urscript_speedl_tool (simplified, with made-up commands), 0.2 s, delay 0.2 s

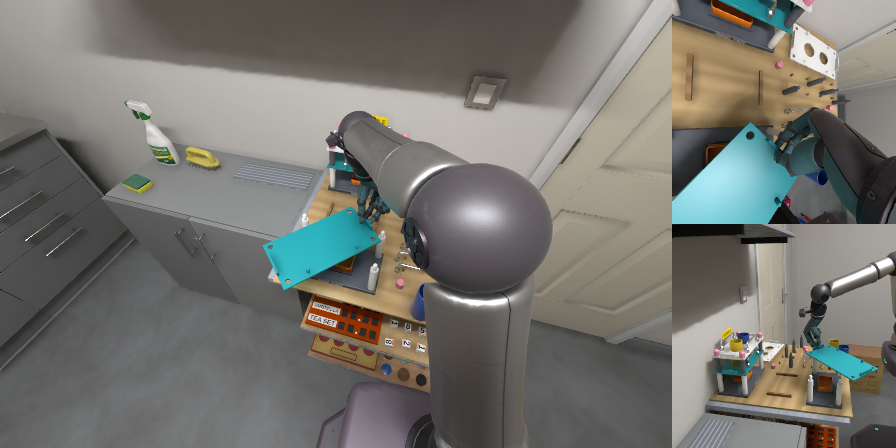R 77 495 460, -21 91 -37, 76 39 52, 1, tips 16 37 124, 23 55 125, 3 53 124, -10 44 56, -21 38 54. Base. Camera 1517, 0 75 66, 100 0 0

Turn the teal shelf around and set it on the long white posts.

speedl(in_tool([-0.044, 0.016, 0.002, 0.16, 0.32, 0.65]), a=5)
rq_move(255)
set_thumb([0.000, 0.000, 0.000])
set_index([0.000, 0.000, 0.000])
set_middle([0.000, 0.000, 0.000])
set_ring([0.000, 0.000, 0.000])
set_little([0.000, 0.000, 0.000])
set_base([0.000, 0.000, 0.00])
